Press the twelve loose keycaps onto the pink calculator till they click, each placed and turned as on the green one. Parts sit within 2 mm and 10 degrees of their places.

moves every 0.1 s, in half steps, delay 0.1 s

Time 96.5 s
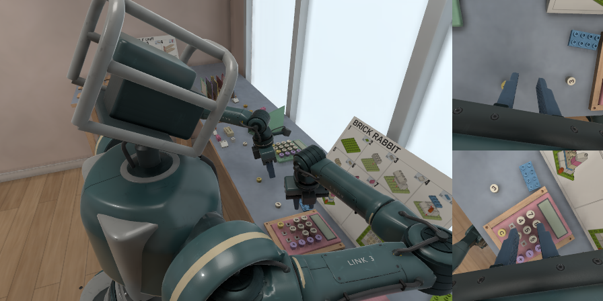C533 R549656409508595530600492497031e576600324 L534664465522598505519501402031e450604480

R457532570506498508500 L467500620506444498500
R459538566506498508500 L467500620508444496500
R468544553506498508500 L467500620508444496500
R478544537504498506500 L467498618506446496500
R489536519 L467498620506450494500e482494501
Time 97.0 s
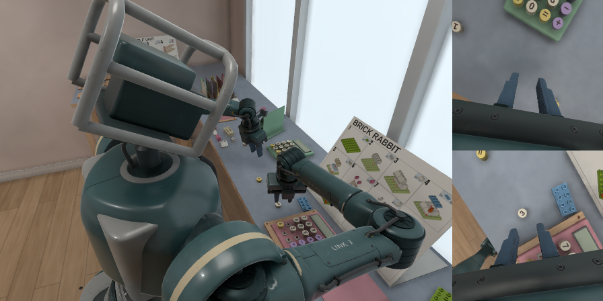C533 R539667425501594534600500498031e571608337 L523663501517596523570504429031e440604481

R496524506502500502500 L467502618508454492500e486494501
R500512500 L469510609508458490500
L474518593506464490500
L483526561504476494500
L493528526504488498500
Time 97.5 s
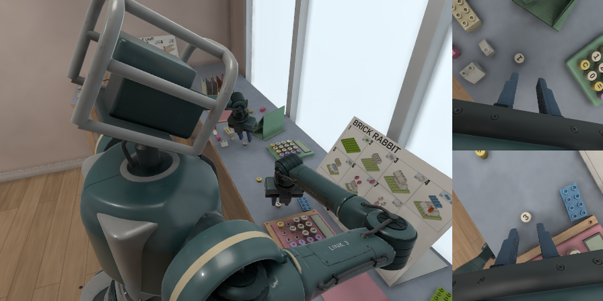C533 R539670425500594535600500498031e570610338 L515668525515593533589501455031e438604481

L500518506
hold
L500500500500500500500
hold
R500502502
R501508514 L498502506500500498500
R499518526500500498500 L499506514
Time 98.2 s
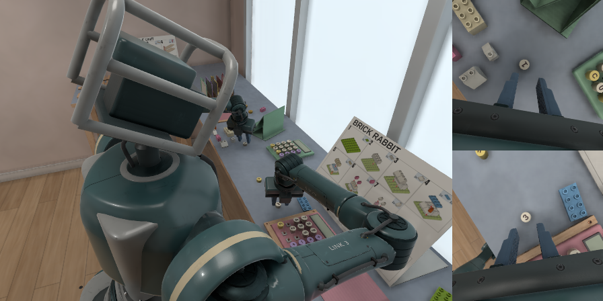C533 R539670426500594535600500498031e570610339 L515669525515593534590502456031e438605481

R499526528 L499514522
R501528526 L503518524498500498500
R501522518 L505522524
R500516508 L507524522
L507522514
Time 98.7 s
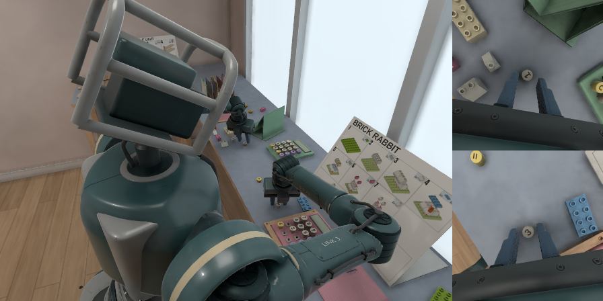C533 R539677432501594535600500498031e567614344 L516674532516593533590500456031e442608480

R500502500 L504514508
hold
hold
hold
R500500500500500500482 L498500500500500500482
hold
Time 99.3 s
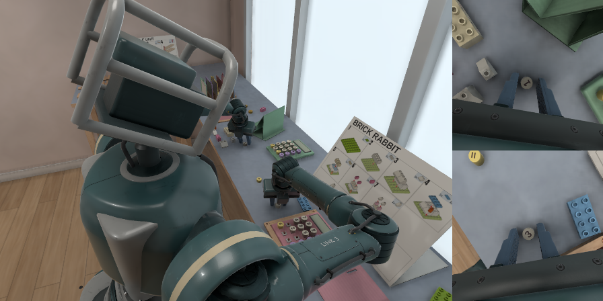C533 R539677432501594535600500498029e566614344 L516676533516593533590500456027e443609480

hold
hold
hold
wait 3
R500486500 L500482500500502500500
R500470500500504500500 L502462496502508502500
